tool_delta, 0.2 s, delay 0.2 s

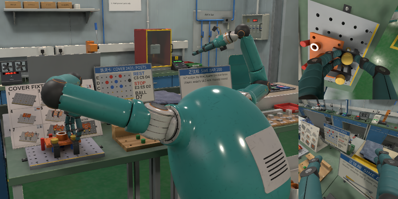R 264 144 1712, -77 42 49, 49 -11 86, 126, tips 0 -75 146, 12 74 147, -12 74 147. L -319 458 1312, -3 100 2, 62 4 -79, 32, tips 0 24 145, 12 -24 147, -12 -25 146. Base. Camera 547, 0 23 97, 100 1 0

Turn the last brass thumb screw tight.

R500500500 L502498500498496401501t500501500i500499500m500500500 B500500500
